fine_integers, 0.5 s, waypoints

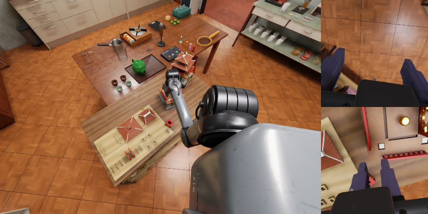R 212 -616 1005, 6 -6 -100, -79 -62 -1, 22. L 320 480 1028, 0 0 -100, 0 -100 0, 94. Base. Head -80 60. Camera 172 -65 1773, 9 -49 -87, -98 -18 0
21189,-61639,100502,28012,-13606,1187,2237,32046,48013,102793,-31406,-3,5,9400,0,0,0,-13897,10494

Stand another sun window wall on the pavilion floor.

29297,-43457,97320,28506,-12374,1453,2237,32046,47992,102790,-31415,-1,1,9400,11,3,1,-13877,10497
